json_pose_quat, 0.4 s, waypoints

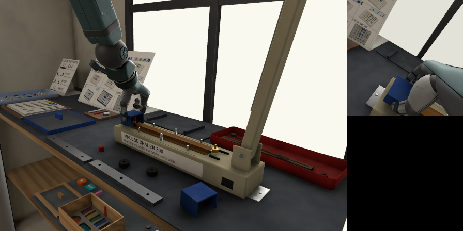R 260 -557 86, 26 -1 -97, -3 -100 0, 30, tips 15 16 124, 16 77 125, 7 45 62. Base. Camera -323 -80 310, 63 -72 -28, -75 -66 3
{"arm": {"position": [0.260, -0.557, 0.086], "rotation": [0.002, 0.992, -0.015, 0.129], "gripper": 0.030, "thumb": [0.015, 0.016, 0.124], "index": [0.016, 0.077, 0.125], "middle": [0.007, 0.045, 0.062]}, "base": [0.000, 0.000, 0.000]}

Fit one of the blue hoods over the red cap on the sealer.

{"arm": {"position": [0.260, -0.557, 0.083], "rotation": [0.002, 0.991, -0.014, 0.130], "gripper": 0.015, "thumb": [0.019, 0.049, 0.115], "index": [0.019, 0.044, 0.115]}}
